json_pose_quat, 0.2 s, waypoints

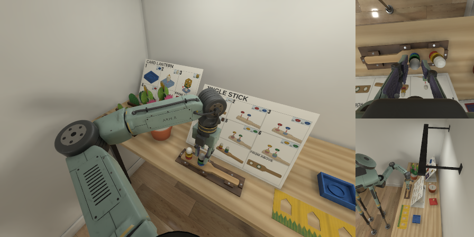R 596 -97 77, 0 0 -100, 60 80 0, 33. Base. Camera 242 0 545, 78 0 -62, 0 -100 0
{"arm": {"position": [0.596, -0.097, 0.077], "rotation": [0.001, 0.318, 0.948, 0.000], "gripper": 0.033}, "base": [0.000, 0.000, 0.000]}

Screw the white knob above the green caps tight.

{"arm": {"position": [0.595, -0.097, 0.078], "rotation": [0.001, -0.105, 0.994, 0.001]}}
